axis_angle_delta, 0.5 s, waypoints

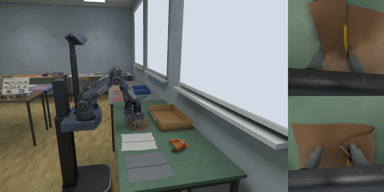R 518 -156 29, 8 3 -100, -100 -1 -8, 60. L 454 -14 16, 6 -15 -99, 100 3 5, 48. Base. Camera 312 -1622 688, 17 95 -25, 99 -17 0

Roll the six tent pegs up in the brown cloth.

right position: 0.7 0.0 -0.1; rotation: 0.04 -1.00 -0.07 0.3; gripper: 6.0
left position: -0.1 0.0 0.0; rotation: 0.10 0.02 -0.99 0.5; gripper: 4.3
base: 0.0 0.0 0.0
